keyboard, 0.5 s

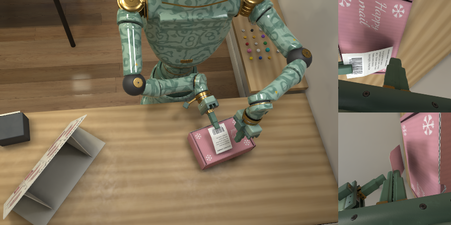R 271 1107 457, 38 18 -91, -8 98 16, 0. L 347 1073 391, -14 94 -30, 37 -23 -90, 0. Base. Camera 1243, 6 91 42, 100 -7 0

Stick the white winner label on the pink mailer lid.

R> f29 w3 x1 L> a21 f24 s8
